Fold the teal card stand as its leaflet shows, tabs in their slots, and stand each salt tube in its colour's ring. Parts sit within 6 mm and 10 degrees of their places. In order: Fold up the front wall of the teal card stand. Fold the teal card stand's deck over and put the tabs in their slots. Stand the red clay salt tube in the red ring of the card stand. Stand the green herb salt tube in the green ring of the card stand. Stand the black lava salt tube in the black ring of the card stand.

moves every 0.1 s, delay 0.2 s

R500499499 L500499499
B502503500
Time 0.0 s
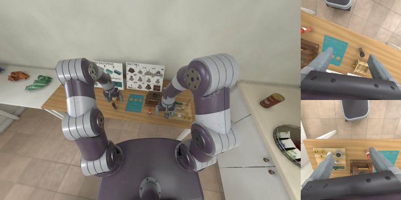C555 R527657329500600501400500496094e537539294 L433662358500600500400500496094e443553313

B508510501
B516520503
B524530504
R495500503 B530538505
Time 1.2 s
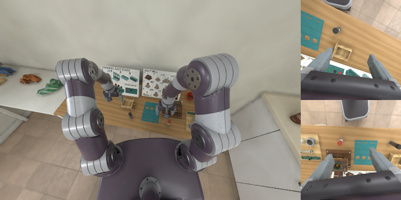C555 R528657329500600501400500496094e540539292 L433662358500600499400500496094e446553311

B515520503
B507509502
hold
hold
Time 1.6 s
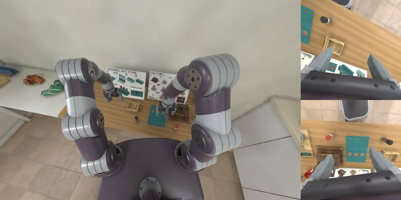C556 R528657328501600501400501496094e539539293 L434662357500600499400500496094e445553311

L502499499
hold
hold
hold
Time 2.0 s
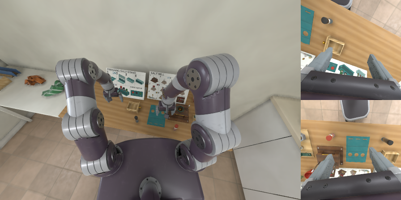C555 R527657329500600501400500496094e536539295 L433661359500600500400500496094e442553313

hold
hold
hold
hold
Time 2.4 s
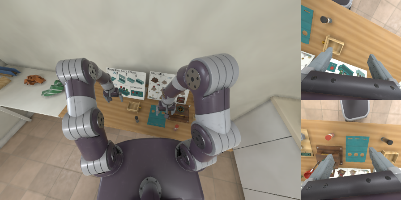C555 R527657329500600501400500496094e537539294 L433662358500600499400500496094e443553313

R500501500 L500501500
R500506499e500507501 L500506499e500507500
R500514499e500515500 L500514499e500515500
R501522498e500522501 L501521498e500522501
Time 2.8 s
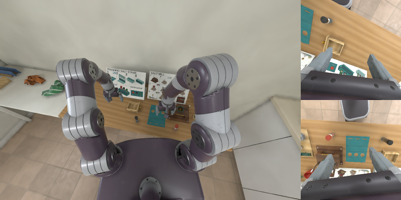C555 R527657329500600501400500496094e537539295 L433662359500600500400500496094e443553313

R501525499e499524504 L501525499e500524503
R501524499e499523503 L501524499e500523502
R500521499e500521501 L500521499e500522501
R500519499e500520499 L500519499e500521500
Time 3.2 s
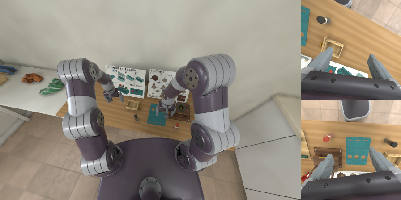C555 R527658329500600501400500496094e537540296 L433663358500600499400500496094e443554314

R500515499e501518496 L500515499e500519498
R501508499e502512495 Le501512497
L501501499
hold
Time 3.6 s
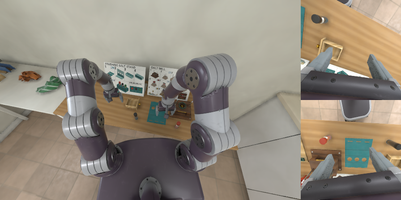C555 R527657329500600501400500496094e537539295 L433662358500600499400500496094e443553313

R500500499
L500500499
R500500499500500500488 L500500499500500500488
R500502503500498500500 L507501496500500498500
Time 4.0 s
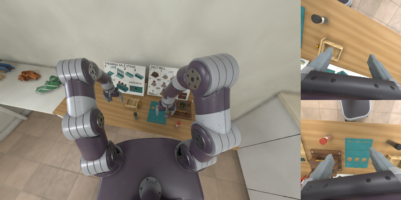C555 R527657329500600501400500496094e537539294 L433662359500600500400500496094e443553313

R500506509500494500478 L516504494501499496477
R500512519500489500500 L529508490501498492500
R500517527500485501489 L541512486501497489488
R500519532500483501500 L548514484502497487500
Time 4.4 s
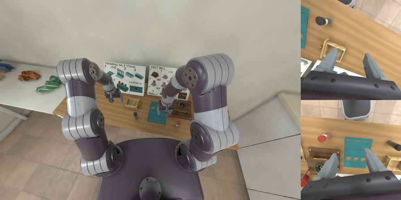C555 R527659332500600500401500490070e537541297 L438663357504600500400504495069e443553313

R500520534500482500488 L551514483502497486488
R500520534500481500500 L552515482502497485500
R499520533500481501488 L551515481502496485489
R499520534501481501500 L551516482502496484500
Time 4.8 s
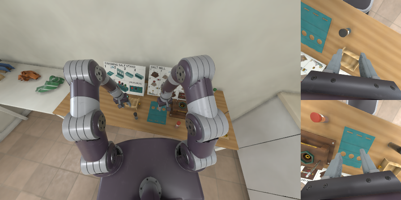C555 R527666344500600499405500469047e535549309 L455669351520598503402520492045e448554312

R499521535501481500489 L550518483502497484489
R499521535501481500500 L548521484502497484500
R499520535501481501488 L547523484502497485489
R499520534501481501500 L546524484502497485500
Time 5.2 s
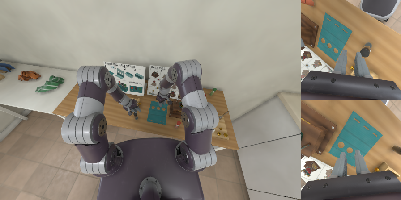C555 R527676361500600498419499441024e534560321 L479677344542591507410542487023e454560313

R500520533500481500488 L546525484502496485488
R499520534500481500500 L546525484502496484500
R499520535501481501500 L545525484503496484500
R499523533501481501500 L540526486503497485500
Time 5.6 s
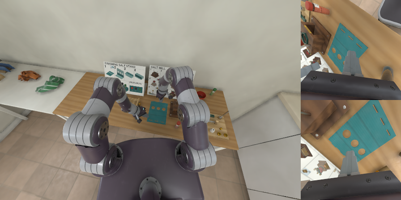C555 R527685375500600497439497421000e534574330 L499688337559580511422560483000e461573314

R500525529501481501500 L534528488502497486500
R501528523501482500500 L523525491502497488500
R502531518501482500500 L511520495502498491500
R501527512501486500500 L503510498
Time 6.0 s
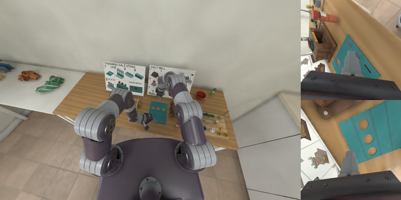C555 R527696388500600496462496407000e534591337 L514700332573566515436575482000e469591314

R500520507501490500500
R500510503501494500500 L500500498
hold
hold
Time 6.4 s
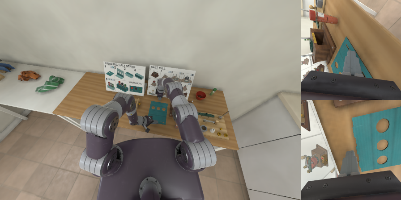C555 R527706393501600496480496402000e534607340 L516704331577562517441579482000e470600314

hold
L500499500
hold
R500498498 L500498499
hold
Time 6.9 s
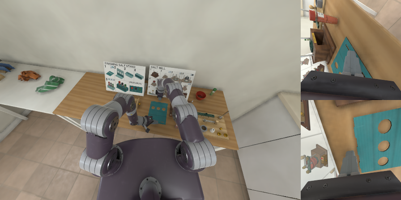C555 R527707393501600496481497402000e534608340 L516704331577562517441579482000e470600314

hold
hold
R499506498 L501505501500499500500
R499513497 L502510502
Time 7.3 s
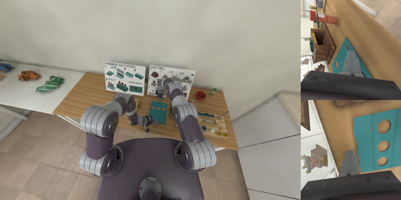C555 R527706393501600496481497402000e534608340 L516704331577562517441579482000e470600314

R499513497 L502511501500499500500
R500509498 L501511499
R500505496 L500510499
R499503494 L499509499
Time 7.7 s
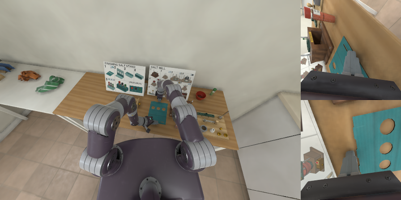C555 R527711392501600496481496402000e534611340 L517708332577562518441579481000e470603315

R499503492 L499509499
R499503491
R499503493499500500500
hold
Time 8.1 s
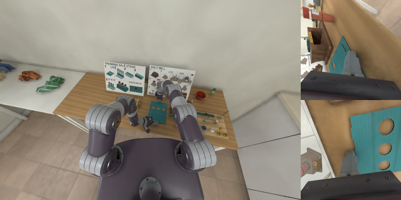C555 R527711392501600498481498402000e534611341 L517709333578560519442580483000e470606316

hold
R500497495
R500491494
R499485493
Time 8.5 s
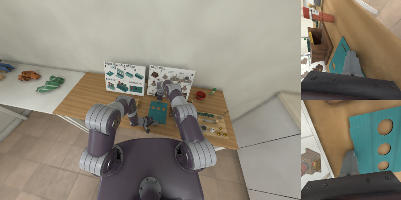C555 R527711392501600498481498402000e534610340 L517709333578560519443580483000e470606316

R499480492
R499476490
R498474487
R497473482
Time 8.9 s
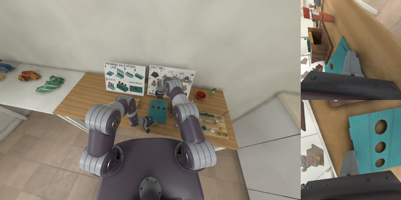C555 R527705391501600498481499402000e534603340 L517709333578560519443580483000e470606316

R497474478
R496480476
R497488480
R501505504
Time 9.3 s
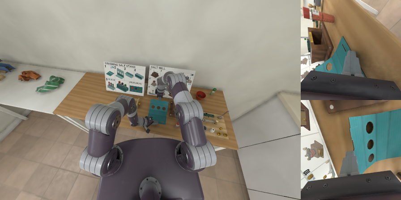C555 R526694386501600499481499402000e533589337 L517709333578560519443580483000e470606316

R506522528
R506538532
R504543521
R501529503
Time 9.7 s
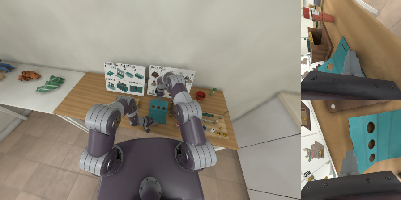C555 R526697390501600497481497402000e533592338 L517709333578560519443580483000e470606316

R499509491
R497496488
R498492489
R497492485
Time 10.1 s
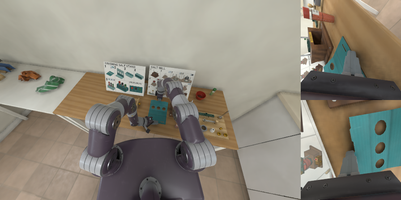C555 R527706390501600497481497402000e534605340 L517709333578560519443580483000e470606316

R497493481
R496496475
R495501471
R495510467
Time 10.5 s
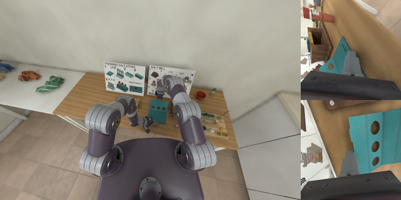C555 R526701387501600500481500402000e533596338 L517709333578560519443580483000e470606316

R495514472
R497513481
R498516484
R498517488
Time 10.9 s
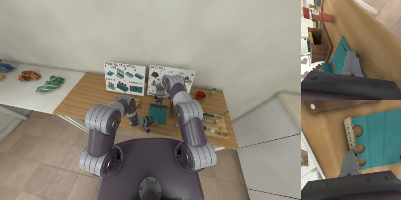C555 R524702378501600498481498402000e532591337 L517709334578560519443580483000e470606316

R499517491
R500513495
R500509497
hold
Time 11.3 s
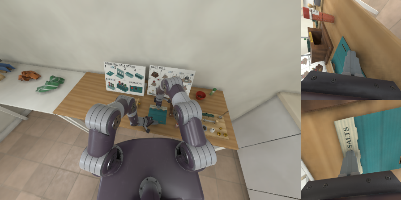C555 R523709373500600497481497402000e530594337 L517709333578560519443580483000e470606316

R500506498
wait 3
R500504499
R501494503
R502484510
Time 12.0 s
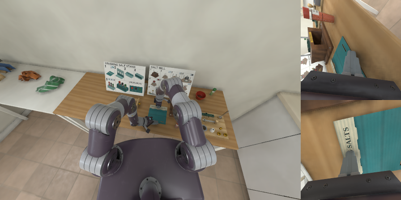C555 R523710373500600497481497402000e530595337 L517709334578560519443580483000e470606316

R504482521
R505491526
R504508520
R502519510
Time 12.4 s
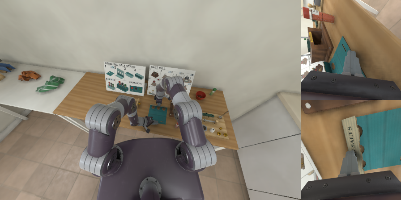C555 R524704379501600497481497402000e531593337 L517709334578560519443580483000e470606316

R501516503
R500506501
hold
hold
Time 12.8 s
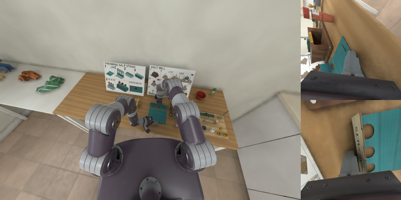C555 R525710382501600496481496402000e532601339 L517709333578560519443580483000e470606316

hold
hold
R500501501
hold
R500500501
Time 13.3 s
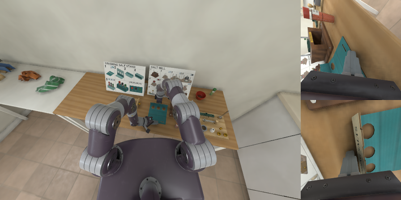C555 R525710383501600497481497402000e532601339 L517709333578560519443580483000e470606316

R500500501
hold
hold
R503501494
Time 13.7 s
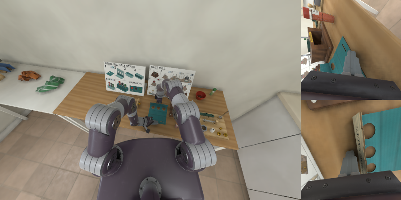C555 R525710383501600497481497402000e532602339 L517709333578560519443580483000e470606316

R506501488
R507494488498500500500
R506485490496500499500
R505483487495500499500
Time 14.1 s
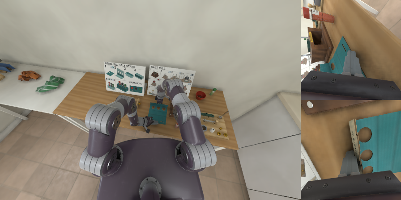C555 R527710380501600497481497402000e533600339 L517709333578560519443580483000e470606316

R504484482496500499500
R502486476496500499500
R500490471
R498496468496500499500
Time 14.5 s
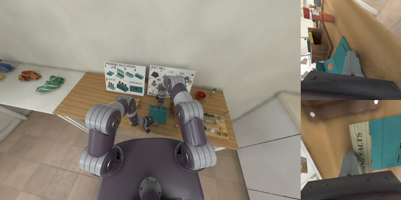C555 R528703375501600493481493402000e534592337 L517709333578560518443580483000e470606316

R497502470496500498500
R497509481
R499516491
R500519498501499501500
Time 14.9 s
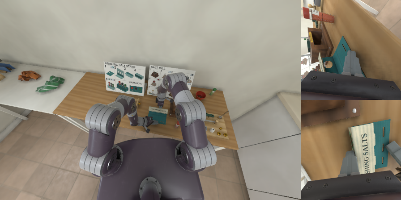C555 R526701365503599489480490402000e532585334 L517709334578560519443580483000e470606316

R501519503503500501500
R501514504503500501500
R501509501502500500500
R500500497502500500500
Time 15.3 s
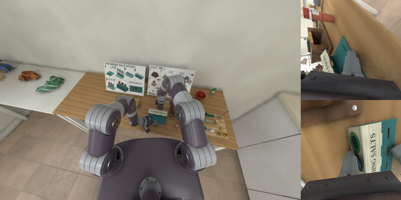C555 R526707365502600492481493402000e531590335 L517709333578560519442580483000e470606316

R500492494502500500500
R499488491
R499488489501500501500
R498489487501500501500
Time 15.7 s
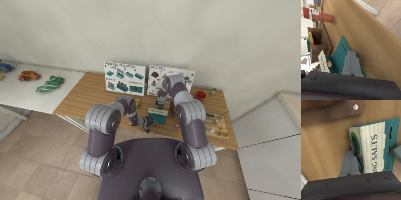C555 R526706364501600496481496402000e532588334 L517709333578560519443580483000e470606316

R498491485501500500500
R498493483502499500500
R498494483503499501500
R499491486503500501500
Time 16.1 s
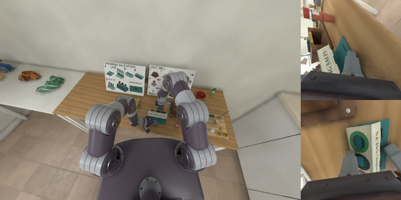C555 R525701360501600500480500402000e531582331 L517709333578560519443580483000e470606316

R500488490503500501500
R500495490
R499503488
R499506491
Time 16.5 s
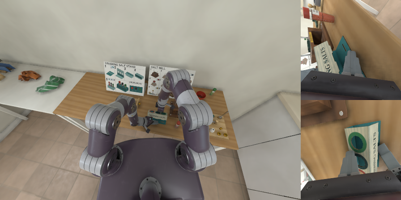C555 R525697355499600506481506402000e531575328 L517709333578560519443580483000e470606316

R500503496
hold
hold
R500502497
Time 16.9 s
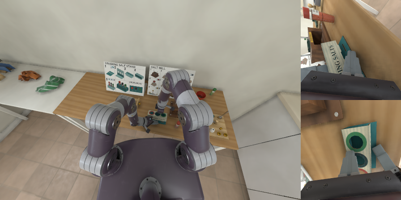C555 R524698353499600506481505402000e530575327 L517709333578560519443580483000e470606316

R500502495
R499502492
R499503491
R500503494
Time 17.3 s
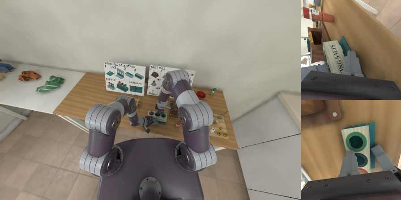C555 R524698352499600506481505402000e530575327 L517709333578560519443580483000e470606316

hold
R501503500
R501504500
R500504498
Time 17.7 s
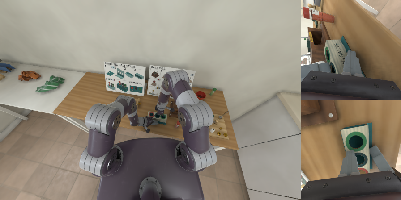C555 R523699349499600505481505402000e529575326 L517709334578560519443580483000e470606316

R500505496
hold
hold
R500498496496500499500 L499499499
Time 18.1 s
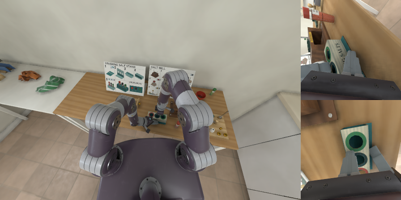C555 R523699349499600506481506402000e529575326 L517709334578560519443580483000e470606316

R501491496494501499514 L499491498
R504485499496503499500 L499488497499501504500
R509481500498507500514 L498489496500503506500
R517475501499513500500e507492497 L497489493501506510500e506476500
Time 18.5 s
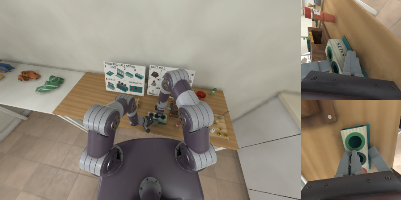C555 R524697347500600501480501402014e529574325 L517706332577562518441579482000e470603314

R524469503500517500506 L495487492501508514514
R531468505500519500500 L494485492501509516508
R535472504500519500506 L494485491500510516507
R537475506500520499500 L496484491500510516500
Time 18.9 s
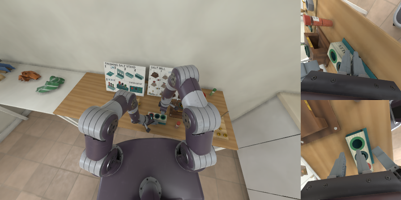C555 R532687349500600500461500408029e535567322 L515703330567573513428568488009e472594314

R539476506500520499505 L497484491501510517519
R539476506500520499500 L498484491501509517500
R540476506500520500506 L498483491500509517511
R540475506500520499500 L499483490500510517500
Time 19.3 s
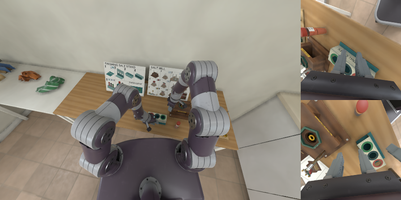C555 R545677351500600500439500421040e546558318 L513697327552585506415552499026e477580309

R540476506499520499506 L499484491501510517511
R538477506499519499500 L498485492501509516500
R536479506500518499504 L498485492500509515507
R531481505500515499500 L499486493500508513500
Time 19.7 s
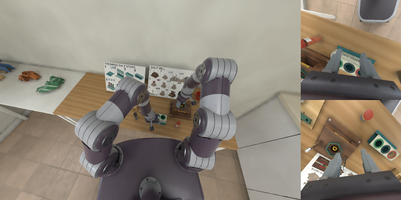C555 R564666353499600500417499444052e555553313 L512689323527596501405527513048e484568306

R526484504500513499500 L499490493500506510500
R523485503500512499500 L499492492500505509500
R520486503500511499500 L498492494500505509500
R518488502500509500500 L497492495501505508500
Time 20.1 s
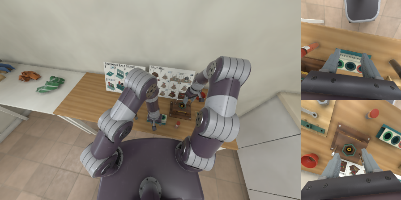C555 R576659355500600500408500462056e561551310 L512684321512599500403512522055e493560307

R514491501500507500500 L497494497501503506500
L498497499
R501498500
hold
